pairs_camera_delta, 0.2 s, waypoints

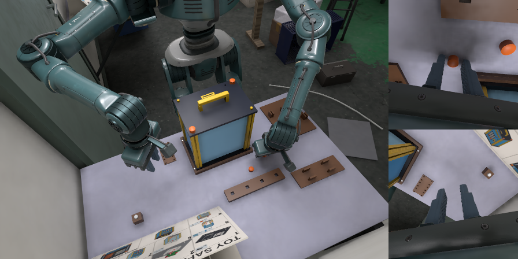R -112 89 621, 10 57 81, -30 80 -52, 24. L 255 86 834, 5 35 94, -98 21 -3, 28. Base. Camera 768, -10 -58 -81

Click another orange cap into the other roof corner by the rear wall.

R: position x=+0 y=+0 z=+0 | L: position x=+0 y=+0 z=+0 rotation rx=+0.0 ry=+0.0 rz=+0.0 grip=-28 | base forward=+0 left=+0 turn_left=+0.0
